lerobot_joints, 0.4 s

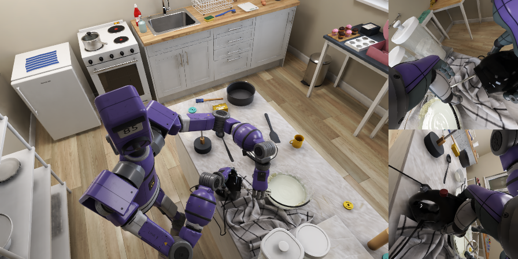R joints 64 11 -72 111 39 -67 -23, 370 170 143, 49 9 -86, -19 98 0, 76, tips 21 2 125, 20 94 127, 3 92 125, -12 94 122. L joints 76 44 -58 89 88 -81 -40, 488 168 165, -4 17 -98, -20 96 17, 58, tips 15 -10 124, 21 -83 125, 4 -84 125, -12 -84 121. Torso joints 515. Base. Camera 494 -435 1209, -29 61 -73, 93 36 -7
{"right_j1.pos": 63.5, "right_j2.pos": 10.7, "right_j3.pos": -72.1, "right_j4.pos": 111.2, "right_j5.pos": 38.7, "right_j6.pos": -66.6, "right_j7.pos": -22.8, "right_grip.pos": 79, "right_thumb_x.pos": 20.7, "right_thumb_y.pos": 1.9, "right_thumb_z.pos": 124.6, "right_index_x.pos": 20.3, "right_index_y.pos": 94.1, "right_index_z.pos": 127.4, "right_middle_x.pos": 2.7, "right_middle_y.pos": 92.1, "right_middle_z.pos": 125.1, "right_ring_x.pos": -12.5, "right_ring_y.pos": 93.9, "right_ring_z.pos": 121.9, "left_j1.pos": 75.6, "left_j2.pos": 43.8, "left_j3.pos": -58.0, "left_j4.pos": 88.7, "left_j5.pos": 87.6, "left_j6.pos": -80.6, "left_j7.pos": -40.3, "left_grip.pos": 61, "left_thumb_x.pos": 14.8, "left_thumb_y.pos": -10.0, "left_thumb_z.pos": 124.4, "left_index_x.pos": 20.9, "left_index_y.pos": -83.2, "left_index_z.pos": 125.2, "left_middle_x.pos": 4.1, "left_middle_y.pos": -83.6, "left_middle_z.pos": 125.3, "left_ring_x.pos": -12.3, "left_ring_y.pos": -84.0, "left_ring_z.pos": 121.3, "t1.pos": 515.1, "forward.pos": 0.0, "left.pos": 0.0, "turn_left.pos": 0.0}

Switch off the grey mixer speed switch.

{"right_j1.pos": 63.1, "right_j2.pos": 10.7, "right_j3.pos": -72.4, "right_j4.pos": 111.3, "right_j5.pos": 38.5, "right_j6.pos": -66.5, "right_j7.pos": -22.6, "right_grip.pos": 64, "right_thumb_x.pos": 26.1, "right_thumb_y.pos": 57.1, "right_thumb_z.pos": 110.7, "right_index_x.pos": 20.4, "right_index_y.pos": 69.6, "right_index_z.pos": 128.5, "right_middle_x.pos": 2.7, "right_middle_y.pos": 79.0, "right_middle_z.pos": 124.1, "right_ring_x.pos": -12.6, "right_ring_y.pos": 94.6, "right_ring_z.pos": 121.8, "left_j1.pos": 71.8, "left_j2.pos": 41.9, "left_j3.pos": -51.8, "left_j4.pos": 88.7, "left_j5.pos": 84.2, "left_j6.pos": -84.1, "left_j7.pos": -40.5, "left_grip.pos": 61, "left_thumb_x.pos": 14.6, "left_thumb_y.pos": -10.4, "left_thumb_z.pos": 124.2, "left_index_x.pos": 20.3, "left_index_y.pos": -83.1, "left_index_z.pos": 125.2, "left_middle_x.pos": 4.1, "left_middle_y.pos": -83.8, "left_middle_z.pos": 125.3, "left_ring_x.pos": -12.2, "left_ring_y.pos": -83.9, "left_ring_z.pos": 121.3, "t1.pos": 515.3, "forward.pos": -0.1, "left.pos": 0.0, "turn_left.pos": 0.0}
